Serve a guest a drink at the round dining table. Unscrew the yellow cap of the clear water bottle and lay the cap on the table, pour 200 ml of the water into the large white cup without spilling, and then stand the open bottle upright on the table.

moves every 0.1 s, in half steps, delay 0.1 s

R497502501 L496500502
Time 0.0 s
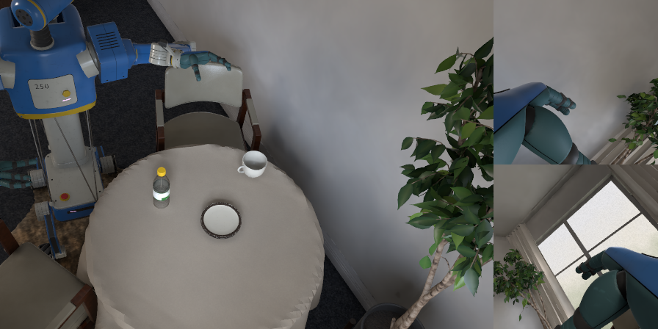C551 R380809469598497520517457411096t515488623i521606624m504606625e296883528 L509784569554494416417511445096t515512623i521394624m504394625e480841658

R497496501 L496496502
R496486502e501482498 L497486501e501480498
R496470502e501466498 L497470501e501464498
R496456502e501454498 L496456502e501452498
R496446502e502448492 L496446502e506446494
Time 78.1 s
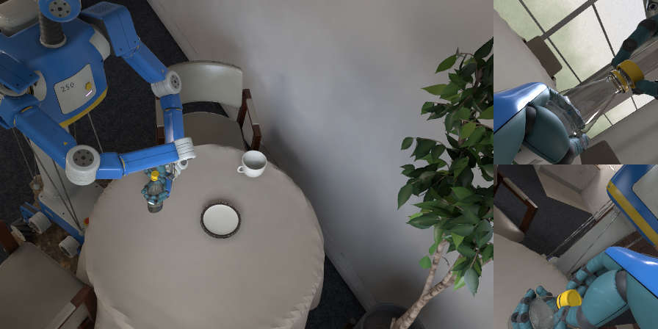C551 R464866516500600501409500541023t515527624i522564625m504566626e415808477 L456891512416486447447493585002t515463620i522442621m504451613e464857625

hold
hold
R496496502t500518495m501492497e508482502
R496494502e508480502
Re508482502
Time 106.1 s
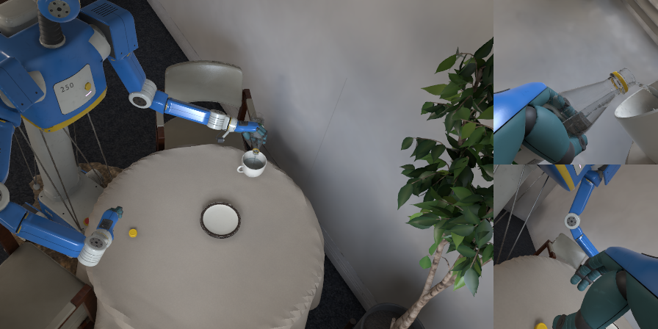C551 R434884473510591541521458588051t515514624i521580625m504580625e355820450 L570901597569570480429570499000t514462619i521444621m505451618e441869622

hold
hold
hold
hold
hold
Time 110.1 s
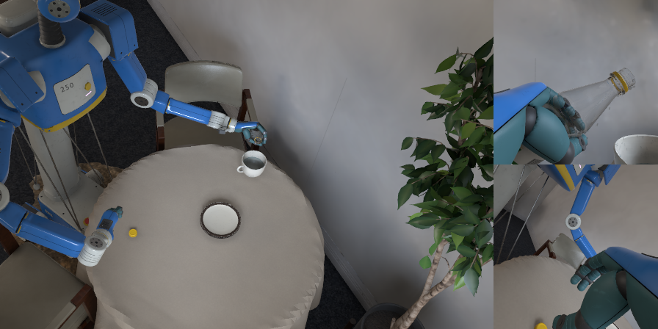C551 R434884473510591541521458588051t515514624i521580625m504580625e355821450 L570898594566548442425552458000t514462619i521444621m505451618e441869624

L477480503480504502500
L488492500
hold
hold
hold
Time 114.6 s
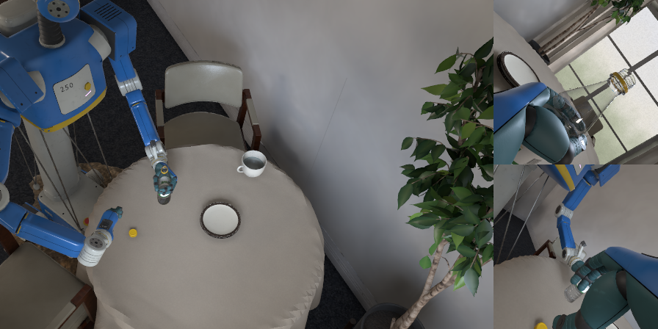C551 R434884473510591541521458588051t515514624i521580625m504580625e355820450 L467891516466486407407492535000t513462619i521444621m505451618e424871636

L495508497
L497506498
L499506502
L499506502
L499506502
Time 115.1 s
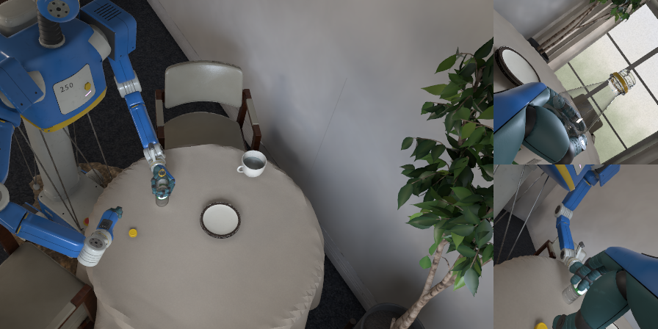C551 R433884473510591541521458588051t515514624i521580625m504580625e355820450 L467893515466486407407492535000t514462619i521444621m505451618e424871635

hold
hold
Lt505477490i499514495m500501500
L499502502t499500500i500501500m500501500
Lt500502500i500498500m500498500
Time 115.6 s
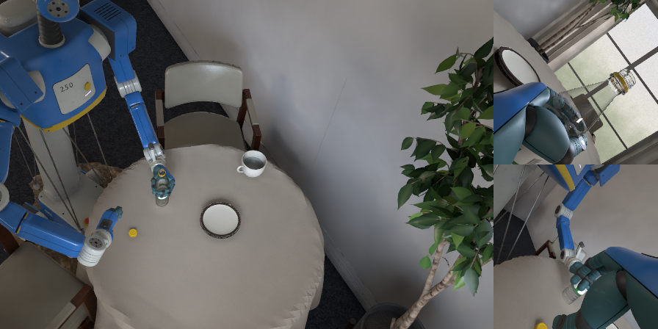C551 R433884473510591541521458588051t515514624i521580625m504580625e355821450 L467893515466486407407492535001t514464620i520443621m505451618e424871635

Lt500502499i501497500m500495500
Lt501508501i500488502m500483503
Lt502525503i500469504m500464506
Lt503540502i500451500m500459506
Lt503544498m499461504
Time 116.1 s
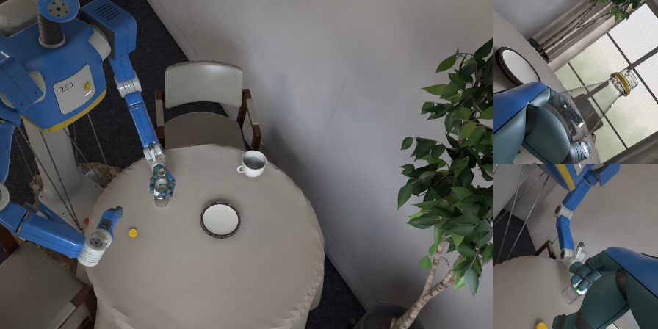C551 R434884473510591541521458588051t515514624i521580625m504580625e355821450 L467893515466486407407492535044t514482623i521421625m505427623e424871636

Lt501525498i500482498m499475501
Lt500508499i500499500
Lt499498501
hold
hold
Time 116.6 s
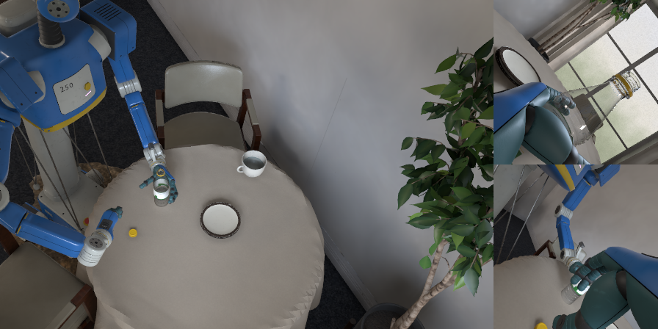C551 R434884473510591541521458588051t515514624i521580625m504580625e355820450 L467893515466486407407492535096t515514622i521394624m504394626e424871635

hold
hold
hold
hold
hold
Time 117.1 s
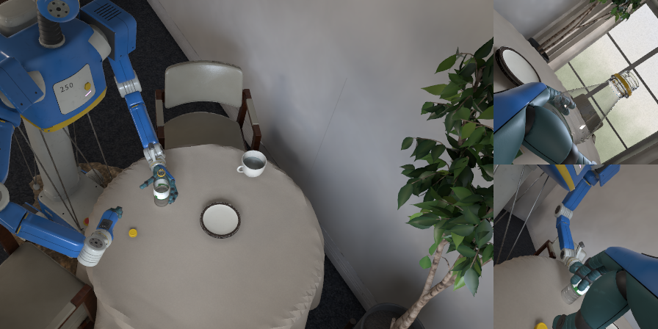C551 R434884473510591541521458588051t515514624i521580625m504580625e355820450 L467893515466486407407492535096t515513623i521394624m504394625e424871635

hold
hold
hold
L499502502
hold
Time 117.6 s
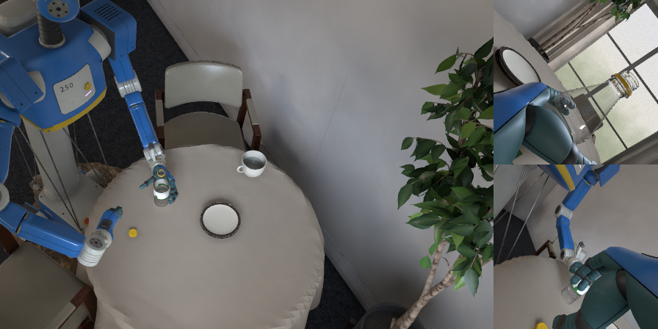C551 R434884473510591541521458588051t515514624i521580625m504580625e355820450 L467893515466486407407492535096t515513623i521394624m504394626e424871635

hold
L503502507
L503502514
L506500525
L510500534
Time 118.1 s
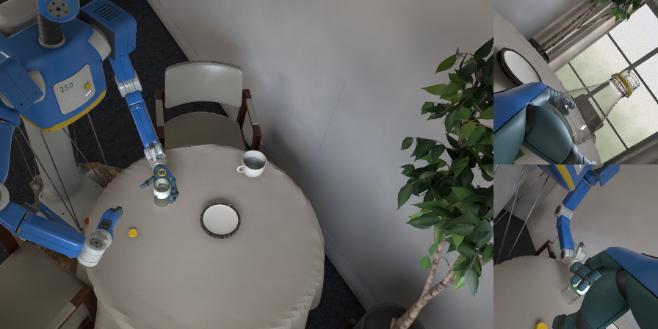C551 R434884473510591541521458588051t515514624i521580625m504580625e355820450 L467893517466486407407492535096t515513623i521394624m504394625e424871638

L515500546
L519502558
L523500567
L528496575
L527492579
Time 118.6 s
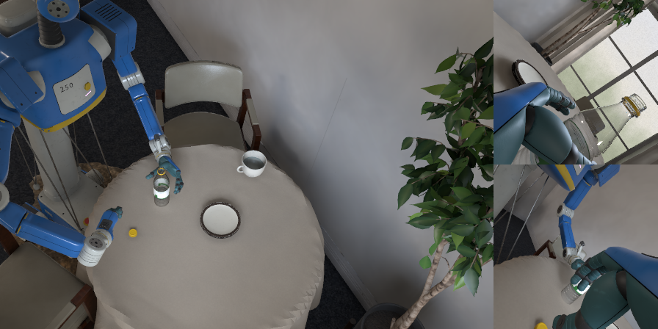C551 R434884473510591541521458588051t515514624i521580625m504580625e355821450 L472893531466486407407492535096t515513623i521394624m504394625e427866649

L528486582
L526482578e505470554
L524478570e504470549
L517476557e503474541
L514478543
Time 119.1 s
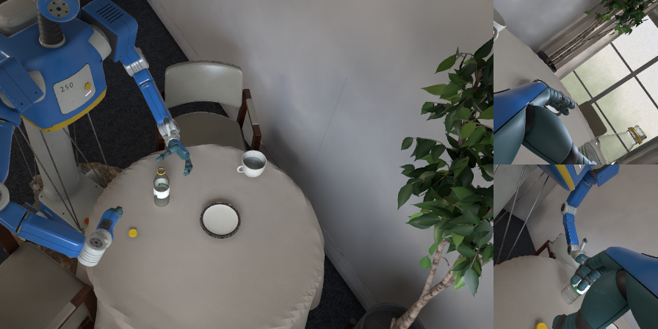C551 R434884473510591541521458588051t515514624i521580625m504580625e355820450 L479889549466486407407492535096t515513623i521394624m504394625e428860660

L509486528
R498500499 L504492516
L500496507
hold
hold
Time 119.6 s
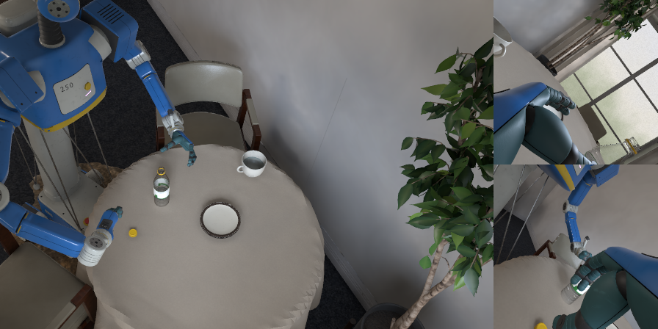C551 R434884473510591541521458588051t515514624i521580625m504580625e355820450 L482885555466486407407492535096t515513623i521394624m504394625e429857665

hold
hold
hold
hold
hold
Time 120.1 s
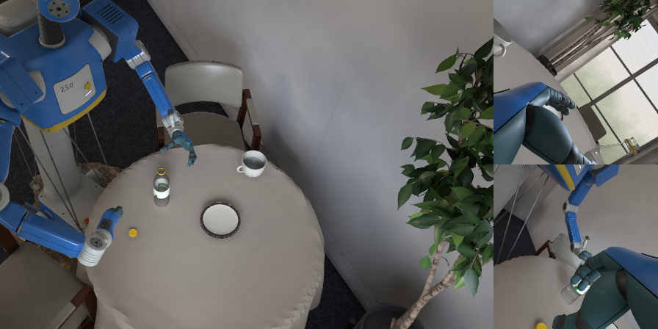C551 R434884473510591541521458588051t515514624i521580625m504580625e355820450 L482885555466486407407492535096t515513623i521394624m504394625e429857665

hold
hold
hold
hold
hold
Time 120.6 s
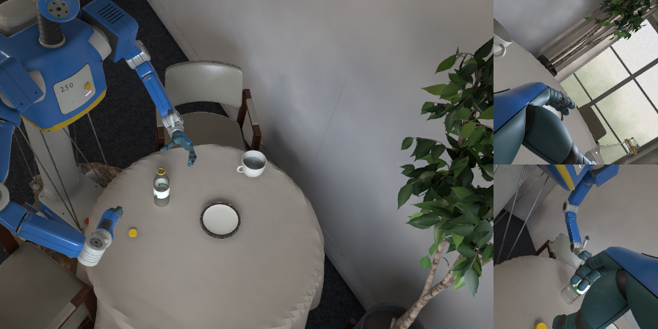C551 R434884473510591541521458588051t515514624i521580625m504580625e355820450 L482885555466486407407492535096t515513623i521394624m504394625e429857665

hold
hold
hold
hold
hold
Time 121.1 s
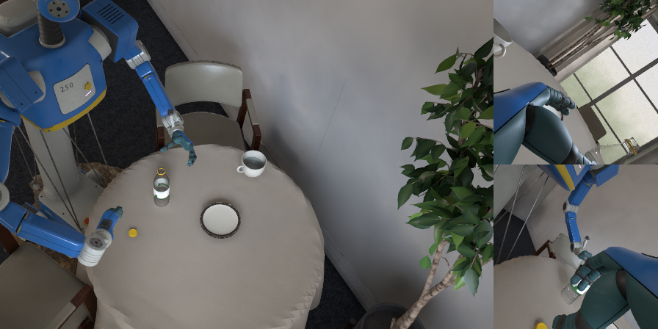C551 R434884473510591541521458588051t515514624i521580625m504580625e355820450 L482885555466486407407492535096t515513623i521394624m504394625e429857665

done
